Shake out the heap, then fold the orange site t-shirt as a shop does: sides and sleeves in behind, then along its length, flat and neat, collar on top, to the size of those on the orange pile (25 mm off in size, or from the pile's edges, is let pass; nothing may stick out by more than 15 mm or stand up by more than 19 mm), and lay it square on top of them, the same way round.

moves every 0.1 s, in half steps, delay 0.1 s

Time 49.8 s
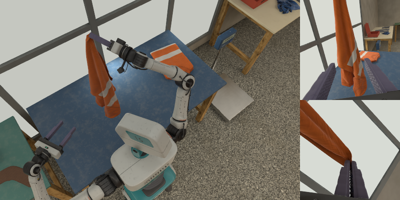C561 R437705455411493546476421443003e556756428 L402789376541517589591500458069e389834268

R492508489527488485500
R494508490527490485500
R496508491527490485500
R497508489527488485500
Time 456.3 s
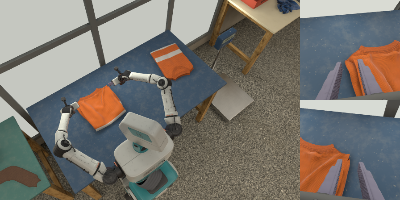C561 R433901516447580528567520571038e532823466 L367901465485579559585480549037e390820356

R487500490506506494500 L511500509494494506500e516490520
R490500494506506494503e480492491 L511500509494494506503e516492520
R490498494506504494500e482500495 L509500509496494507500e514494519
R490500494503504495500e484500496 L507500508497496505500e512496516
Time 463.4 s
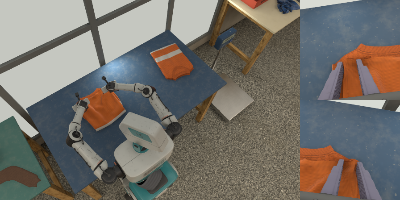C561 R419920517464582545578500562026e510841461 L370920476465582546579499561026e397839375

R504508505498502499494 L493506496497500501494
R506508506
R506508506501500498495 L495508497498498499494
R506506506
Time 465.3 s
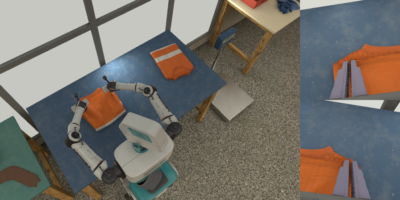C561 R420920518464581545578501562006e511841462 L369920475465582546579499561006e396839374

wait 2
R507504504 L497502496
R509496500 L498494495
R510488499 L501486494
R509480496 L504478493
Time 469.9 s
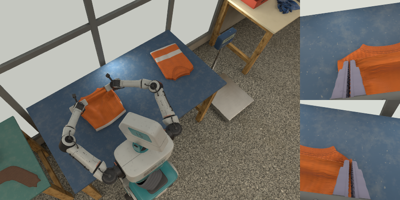C561 R424909514454579540574509567006e524832466 L371908471472579554583491555003e389832362

R509480489493484517500 L507480492515514490500
R510478487495484518500 L508478491515516490500
R508478486494484519500 L509478489516516488500
R508474486491484520500 L510476490519516487500
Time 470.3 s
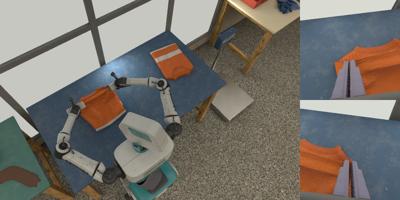C561 R426904511440574530563521575006e536833470 L373903468485574566587479544003e384833352

R511474485491482520500 L510474490519516487500
R510472483493482521500 L511474488519518487500
R510470483493482521500 L511472488520520488500
R510470483493480521500 L511470488520518488500
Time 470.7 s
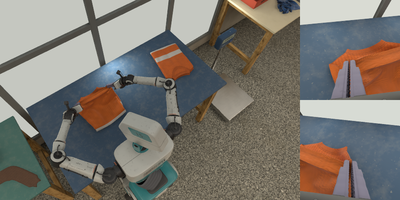C561 R428897508425564517548534580006e548839472 L375897466501564577590466528003e379839341

R511472485493482521500 L511470488518518489500
R508482491495488513500 L509482491511512492500
L502494497
R500498500
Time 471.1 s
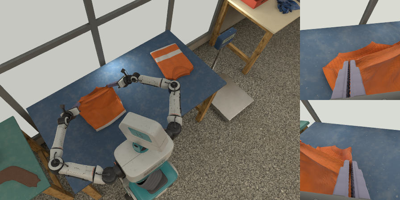C561 R430893506418557508537542583006e554846473 L377893464511557581589458517003e377845335

hold
L502500501
hold
hold
hold
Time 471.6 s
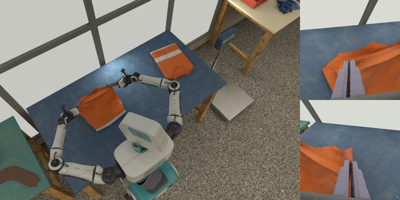C561 R430893506418557508537542583006e554846473 L377893464511557581589459518003e377844335

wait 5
R500502500
R499506502496502500500 L500502500500500496500
R498510503490504501500 L499506502498498492500
R495514504486506501500 L496508503497496489500
R494516506484506500500 L498508503498496487500
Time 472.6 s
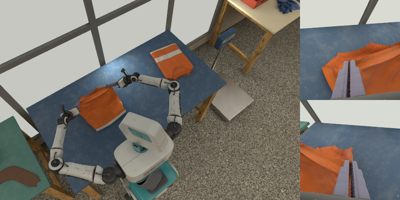C561 R429895506418557507539546580006e553847473 L377894465512558581587455519003e377846336

R494518506481506501500 L499510502499496486500
R495518509481508501500 L496512503499496486500
R495520509480508503500 L495510504498494483500
R493520508478508502500 L495512504496494482500
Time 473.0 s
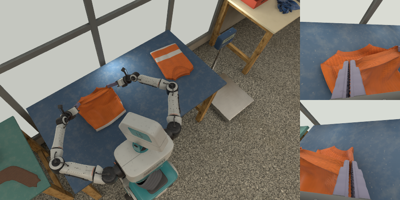C561 R428899508418557503542557571006e550851473 L376896465516557580581446522003e378849338

R492524509477510501495 L498512503496494482500
R494522510478510502500 L498512503496494482500
R493522508477510503500 L495512504498494483500
R494524510476510502500 L495512504496494482500
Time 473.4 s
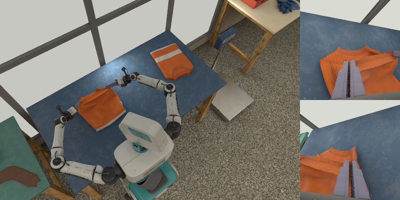C561 R427904510417556499546569557005e546856473 L375899466520557580572436528003e378851340

R492524509477508501500 L495512504497494480500
R492522509477508501500 L497512505497494480500
R492520509477510503500 L498512503498494483500
R495522509478510502500 L496510503498494483500
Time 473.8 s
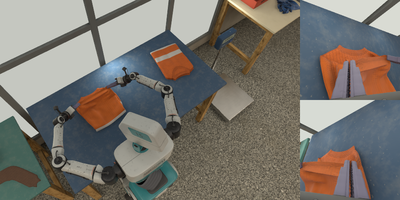C561 R425909512416554494548578540004e541861472 L375902467524556579561427532003e379855342

R493520508478508502500 L497510505498494483500
R492520509479508500500 L497510505497494485500
R495518509481508501500 L498510503496496486500
R496516507483508502500 L496508503498496487500
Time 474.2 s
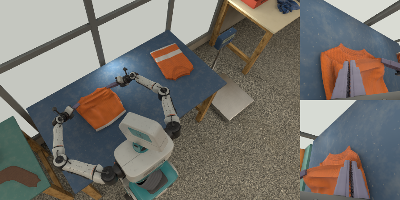C561 R424913514415552491549584524004e535864470 L374904468528554579550421536003e380857344

R496514507486506501500 L496508503498496487500
R495510504488504500512 L499508502499496490500
R499506502
hold
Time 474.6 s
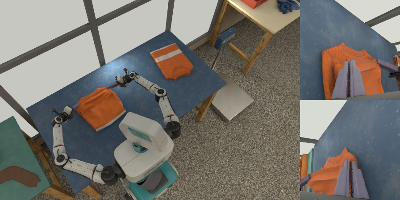C561 R423916515414550489549586514004e531866469 L374906469530553579543418538003e380859345

hold
R500500500500500500510
hold
hold
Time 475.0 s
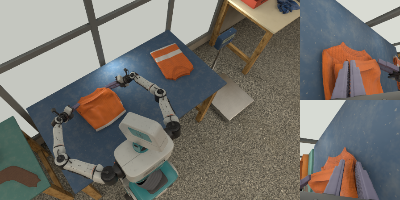C561 R423916515414550489549586513026e531866469 L374905468530553579543418538003e380859345

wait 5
L499500502498500499500
hold
hold
hold
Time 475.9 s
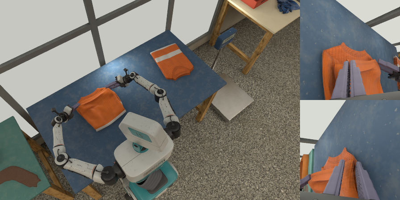C561 R423916515414550489549586513026e531866469 L374905469530553579543418539003e380858346

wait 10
R495500504
R490498506
R486498501
R486498497
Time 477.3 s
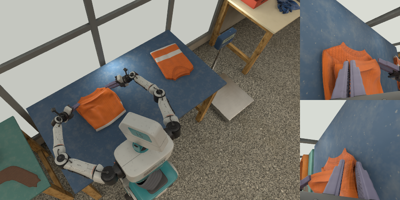C561 R422916515414550489549586513026e528866468 L373906469530553579543418539003e380858346

R486500492
R487500490
R487500490
R489500491
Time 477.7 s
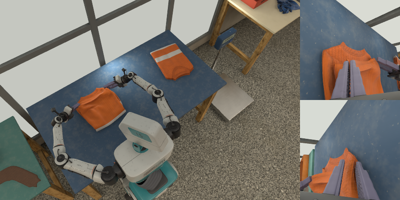C561 R419916514414550489549586513026e526866467 L373905469530553579543418539003e380858346

hold
hold
R500500500
hold
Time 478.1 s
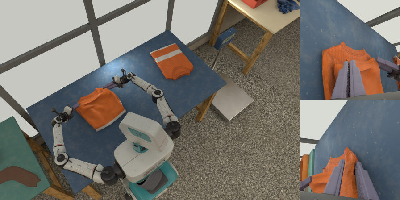C561 R418916513414550489549586513026e526866467 L374905469530553579543418539003e380858346

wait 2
R499500497500500500474
R497498494
R497498494
R497498494
hold
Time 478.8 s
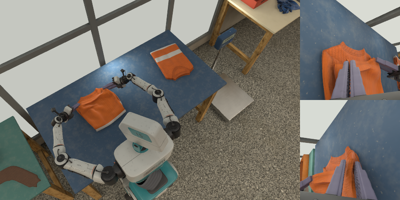C561 R417915512414551489549586513005e528866468 L374905469530553579543418539003e380858346

hold
hold
hold
hold
R504492497504498500500 L501494498502502501500
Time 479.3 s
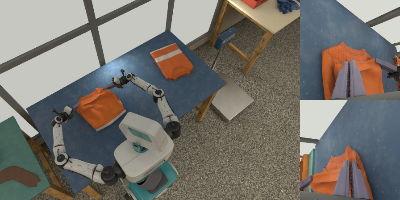C561 R417915511414550489549586513005e528866468 L374905469530553579543418539003e380858346

R508482493508494502500 L502490497503504502500
R514474492511492501500 L505488496504504505500
R514470492512490502500 L505488496504506505500
R517468491514488503500 L505484496504506505500
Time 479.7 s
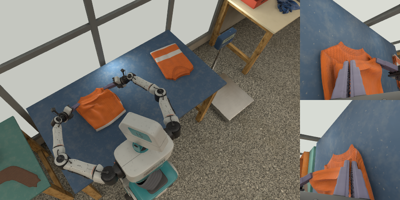C561 R419911510414550489548585521005e534863470 L374904468531552579546419536003e380858345

R518468489516488504500 L505484496505506507500
R516466488517488503500 L505482496505506507500
R516464488517488503500 L504484493504506505500
R516468488515488502500 L504486493504508505500
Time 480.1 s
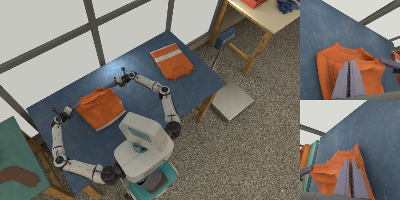C561 R422904508414550487543583536005e541860472 L375900467532551580551420531003e379857343

R517470491514490503500 L505486496506506506500
R514474492512490502500 L504486497504504505500
R511480492511492501500 L504490497503504504500
R505488496 L501494498
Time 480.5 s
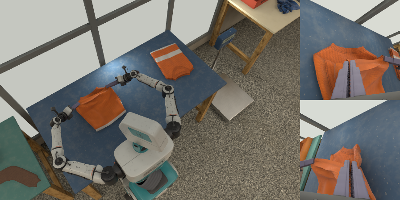C561 R426898505414550486539579547005e545857472 L376897466533550580555421526003e379857341

hold
hold
hold
hold
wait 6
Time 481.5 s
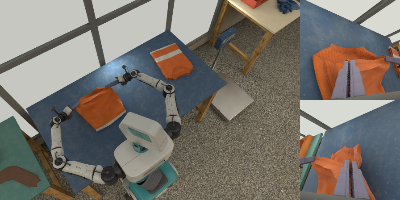C561 R426897505415550486538579549005e546857472 L376897466534550580556421525003e379857341

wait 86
R500504500496502503500 L500502500
R497508501493504505500 L499504502
R496510503489504508500 L499504502501498498500
R496510503486504508500 L501504503500498496500
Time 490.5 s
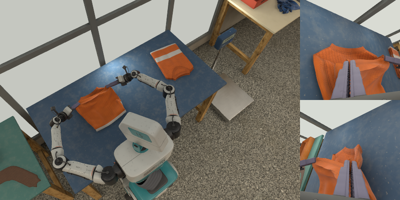C561 R425898506413546486537582544005e546860472 L376897466533549580556421526003e379857342

R495512504483506509500 L498506503500498496500
R495514504483508509500 L498508503500496496500
R495514504483508509500 L498508503500496496500
R494514503482508511500 L498506503500498496500
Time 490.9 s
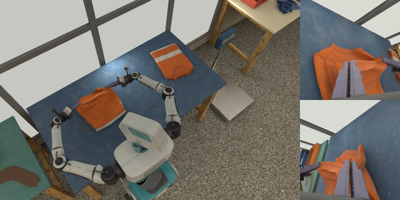C561 R425901507409539485533589531005e545865471 L376899467533548581552419527003e379859342

R494514503482508511500 L500506504500498496500
R495516504482508511500 L500506504499496497500
R495514504482508511500 L499506502499496497500
R495514504483506509500 L499506502500498496500
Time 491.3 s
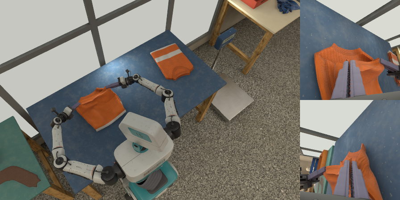C561 R423904507405529486527595517004e544872469 L375900468533548581549418529003e379859342

R495512504483506509500 L498508503500498496500
R495512504484506507500 L498506503500498496500
R497510505487506507500 L499504502499498497500
R496506503490504506514 L499502502499498497500
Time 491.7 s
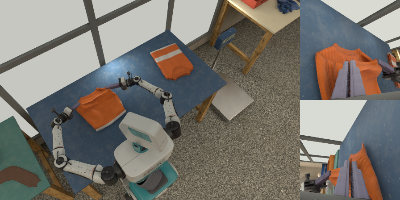C561 R422907508403522487522598505004e542876468 L375902468533547582547417529003e380860343

R499504502
R500502500 L500500500
R500500500
hold
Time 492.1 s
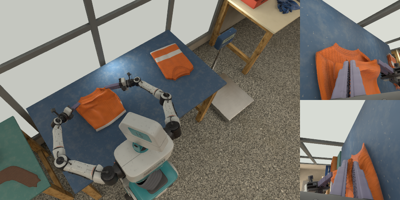C561 R422907509403520488520598503018e542877467 L375902468533547582546416530003e380861343

hold
hold
R498496499
R498494499
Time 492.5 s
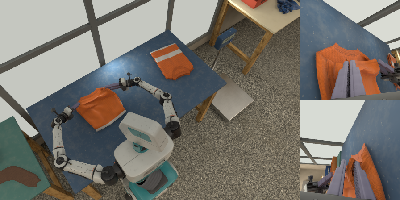C561 R422907508403520487520598503018e542877467 L375902468533547582546416530003e380861343

R498494499
R498494499
hold
hold
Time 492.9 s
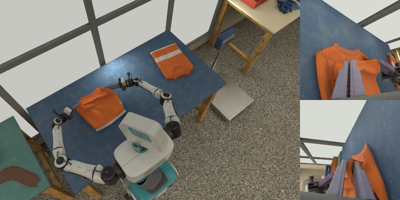C561 R422906508403520488520598503018e542877467 L375902468533547582546416530003e380861343

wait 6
R498500499500500500481
hold
R499498497
R499498497
hold
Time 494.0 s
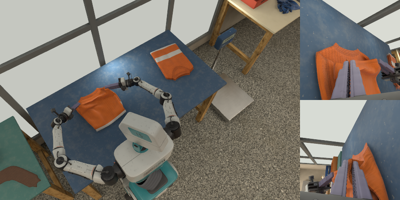C561 R421906508403520488520598503004e542877467 L375902468533547582546416530003e380861343

hold
hold
hold
hold
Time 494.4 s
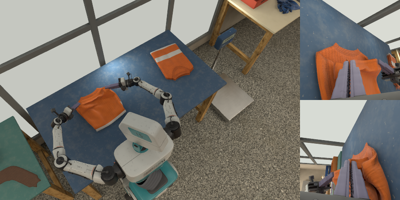C561 R421906508403520488520598503004e542877467 L375902468533547582546416530003e380861343

hold
R501496498504498500500e503490504 L501496498502502501500
R505488496512496500500 L502490497503504504500
R507482495517494498500 L504488493504506505500
R510480494519492499500 L506486494506506506500
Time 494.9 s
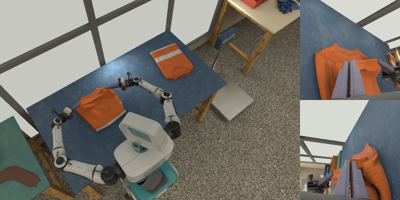C561 R422904507403521487520598509004e544874468 L375900468533547582548417528003e380860342

R509480491519490499500 L506484494508506507500
R509480491522490498500 L507482492507508508500
R511476492523490499500 L507482492507510508500
R512474491523488499500 L507480492507510508500
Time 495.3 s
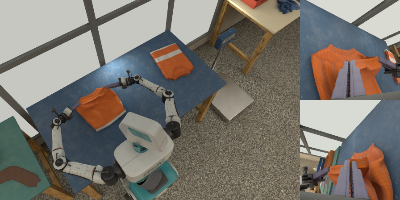C561 R424899506404525484520595526004e547871470 L377897466535545582554419521003e379860340

R510476490524488498500 L507480492507508508500
R510474490524488498500 L508480491507508508500
R510476490523490499500 L507480492508508507500
R511478492523490499500 L507482492506508506500e498490492
